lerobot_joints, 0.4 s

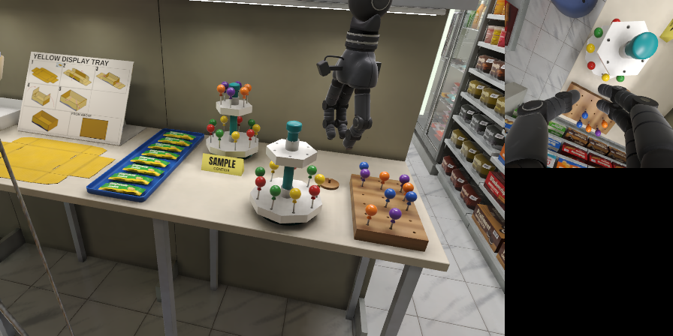R joints 64 119 -91 121 -63 -2 89, 236 -767 206, 0 1 -100, 100 5 0, 29, tips 0 -27 177, 15 25 178, -15 25 178. Torso joints 888. Base. Camera -384 -431 464, 87 -19 -46, -19 -98 5
{"j1.pos": 64.0, "j2.pos": 118.6, "j3.pos": -91.5, "j4.pos": 121.2, "j5.pos": -62.7, "j6.pos": -1.9, "j7.pos": 89.3, "grip.pos": 19, "thumb_x.pos": 0.0, "thumb_y.pos": -26.9, "thumb_z.pos": 176.8, "index_x.pos": 15.2, "index_y.pos": 25.0, "index_z.pos": 177.9, "middle_x.pos": -15.2, "middle_y.pos": 25.1, "middle_z.pos": 177.7, "t1.pos": 888.3, "forward.pos": 0.0, "left.pos": 0.0, "turn_left.pos": 0.0}

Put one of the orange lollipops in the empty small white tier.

{"j1.pos": 65.5, "j2.pos": 118.1, "j3.pos": -103.7, "j4.pos": 113.2, "j5.pos": -52.8, "j6.pos": -3.1, "j7.pos": 90.3, "grip.pos": 20, "thumb_x.pos": 0.0, "thumb_y.pos": -27.3, "thumb_z.pos": 176.9, "index_x.pos": 15.2, "index_y.pos": 25.2, "index_z.pos": 178.0, "middle_x.pos": -15.2, "middle_y.pos": 25.6, "middle_z.pos": 177.8, "t1.pos": 889.2, "forward.pos": 0.0, "left.pos": 0.0, "turn_left.pos": 0.0}
